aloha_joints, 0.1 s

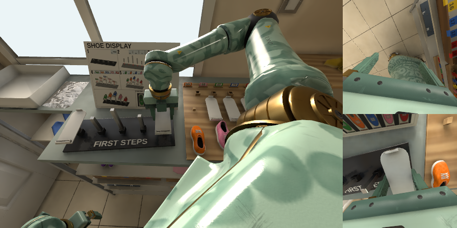R joints 121 67 -119 132 -119 92 81, 382 -284 907, 0 -1 -100, -72 -70 0, 57. L joints 7 -4 -11 106 42 -130 56, 377 166 660, 0 0 -100, 0 -100 0, 110. Torso joints 266. Base. Head -50 49. Camera 147 -60 1297, 42 -50 -76, -76 -65 0
[0.118, -0.061, -0.190, 1.855, 0.740, -2.260, 0.984, 1.00, 2.111, 1.170, -2.082, 2.300, -2.076, 1.611, 1.419, 0.52, 0.266, 0.000, 0.000, 0.000, -0.866, 0.857]

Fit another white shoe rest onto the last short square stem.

[0.118, -0.061, -0.191, 1.855, 0.740, -2.260, 0.984, 1.00, 2.098, 1.169, -2.085, 2.297, -2.084, 1.599, 1.424, 0.43, 0.266, 0.000, 0.000, 0.000, -0.866, 0.858]
